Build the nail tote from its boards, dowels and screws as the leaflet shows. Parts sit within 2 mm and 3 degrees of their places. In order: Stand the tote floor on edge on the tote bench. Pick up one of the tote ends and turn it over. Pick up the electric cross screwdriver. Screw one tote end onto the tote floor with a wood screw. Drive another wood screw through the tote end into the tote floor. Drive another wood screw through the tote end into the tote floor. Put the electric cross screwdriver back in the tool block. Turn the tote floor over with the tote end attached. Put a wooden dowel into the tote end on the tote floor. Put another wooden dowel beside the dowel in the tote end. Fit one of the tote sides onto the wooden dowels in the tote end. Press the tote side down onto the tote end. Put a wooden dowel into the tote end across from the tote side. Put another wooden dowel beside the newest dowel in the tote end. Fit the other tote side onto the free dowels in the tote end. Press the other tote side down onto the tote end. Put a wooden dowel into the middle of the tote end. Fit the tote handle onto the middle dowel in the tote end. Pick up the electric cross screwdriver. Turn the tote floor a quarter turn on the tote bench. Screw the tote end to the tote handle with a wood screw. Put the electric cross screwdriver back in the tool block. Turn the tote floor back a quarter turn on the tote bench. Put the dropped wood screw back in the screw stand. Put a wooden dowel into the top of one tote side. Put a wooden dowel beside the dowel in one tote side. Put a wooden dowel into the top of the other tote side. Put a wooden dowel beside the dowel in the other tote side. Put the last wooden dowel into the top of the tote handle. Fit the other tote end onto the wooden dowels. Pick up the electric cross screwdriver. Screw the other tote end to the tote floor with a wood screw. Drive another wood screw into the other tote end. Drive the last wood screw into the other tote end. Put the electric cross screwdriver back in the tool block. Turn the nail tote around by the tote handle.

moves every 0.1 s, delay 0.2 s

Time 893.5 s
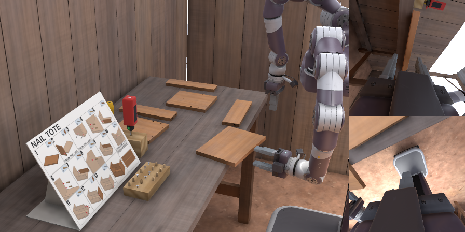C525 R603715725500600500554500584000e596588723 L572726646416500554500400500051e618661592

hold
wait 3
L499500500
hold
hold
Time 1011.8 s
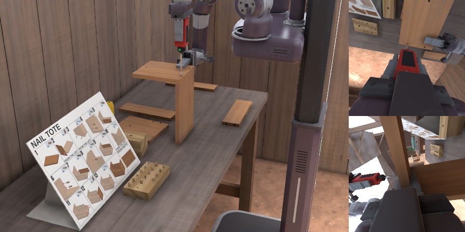C525 R501661697464500407500600499020e532593749 L503623676500600500535500594046e540511655

hold
hold
hold
hold
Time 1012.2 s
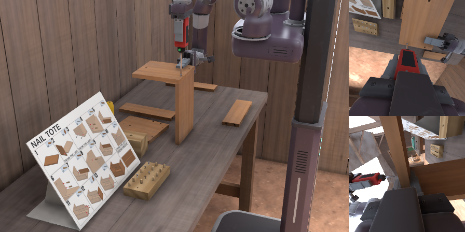C525 R501661697464500407500600499020e532593749 L503623676500600500535500594046e540511655

hold
hold
hold
hold
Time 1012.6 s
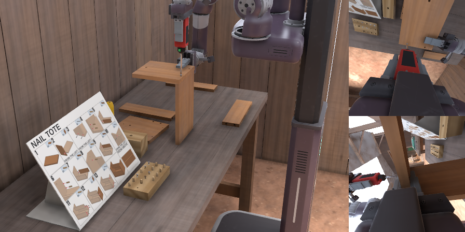C525 R501661697464500407500600499020e532593749 L503624676500600500535500594046e540511655

hold
L501503499
L502500499
L501496498500501500500
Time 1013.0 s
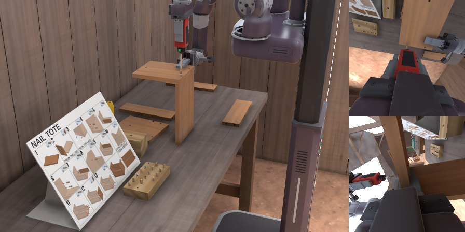C525 R501661697464500407500600499020e532593749 L503624676500600500535500594046e540511655

L499489493
L496486485
L490496472
L486510461
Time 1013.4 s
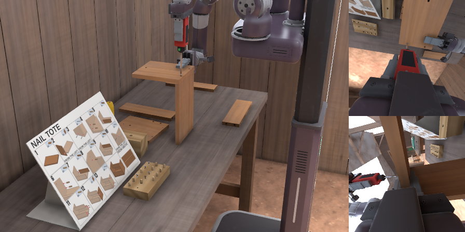C525 R501661697464500407501600499020e532593749 L502621674500600500535500594046e542509652

L482523453
L481529449
R501500500499500501500 L482533448
L483534449
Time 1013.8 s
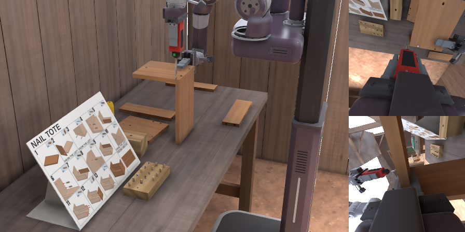C525 R501661697464500407500600499020e533593749 L496627658501600501535499593046e533513648

L484535450
R501499500 L484535450
L484536451
L484536451
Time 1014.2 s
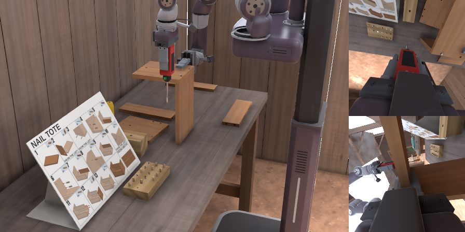C525 R501661697464500407501600499020e533593749 L489642637501600501536499593046e517523638

L484536451
L484535452
L484535452
L483535452
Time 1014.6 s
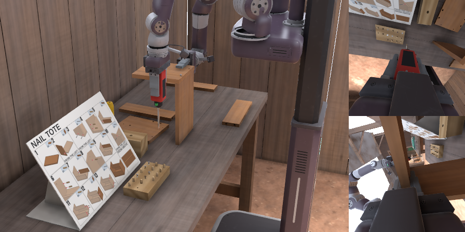C525 R501661697464500407501600499020e533593749 L482658617501600502535498593046e506537623

L485533457
L487530464
L492526477
L496521488499500502500
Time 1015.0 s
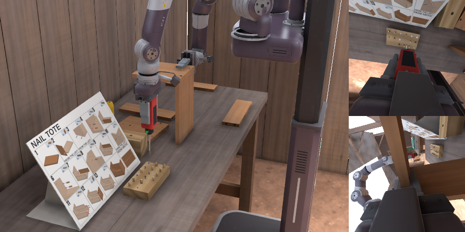C525 R501661697464499407501600499020e533593749 L476673599501600502536498593046e501553610

L498513495
L500507499
L501502500
hold
